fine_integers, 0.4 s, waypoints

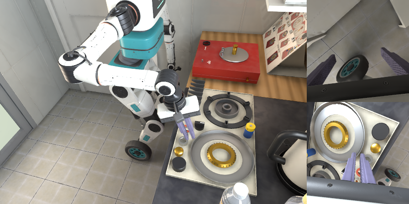R 396 -531 870, 27 8 -96, -93 -25 -28, 12. L 100 319 288, -2 -6 -100, 88 -48 1, 128. Base. Camera 463 -1016 1512, -27 67 -69, 95 30 -8
39578,-53127,87021,-23063,17660,-2476,1168,9995,31855,28800,26652,15874,-798,12800,0,0,0

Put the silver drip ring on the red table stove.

39728,-55747,83482,-22137,18544,-2908,1168,10015,31853,28803,26643,15884,-799,12800,-4,-3,3
